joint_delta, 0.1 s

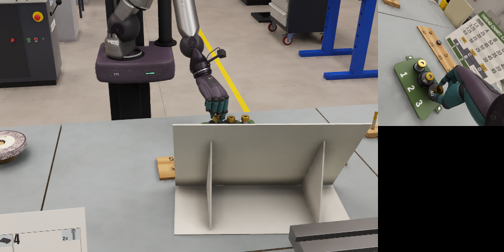R joints -68 32 -32 123 -45 -11 62, 404 293 65, 0 0 -100, 85 52 0, 10, tips 15 28 124, 15 62 125, 7 45 63, -10 42 56, -22 42 51. Torso joints 715. Base. Camera 1657 86 699, -88 8 -47, 9 100 0

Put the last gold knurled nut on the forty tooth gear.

R495506494500506494498490t501515495i502485495m500500501r500500500l500500500
